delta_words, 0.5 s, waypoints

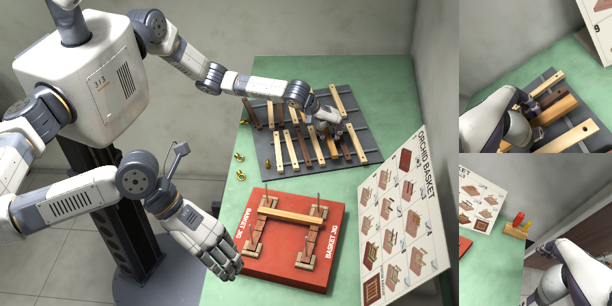R -132 770 511, 0 100 0, 87 0 -50, 96, tips 15 -12 123, 21 106 124, 4 106 125, -13 107 122, -28 104 102. L 198 1134 1178, 0 100 0, -100 0 -10, 16, tips 15 -31 124, 23 -61 125, 6 -62 125, -10 -41 60, -21 -40 54. Base. Camera 1198, -9 70 71, 99 12 0

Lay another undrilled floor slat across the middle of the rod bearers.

R right 0 L left 24 up 132 near 46 cw 20 close 15t502479492i498511496m500509496r500499497l500499497 B500500500
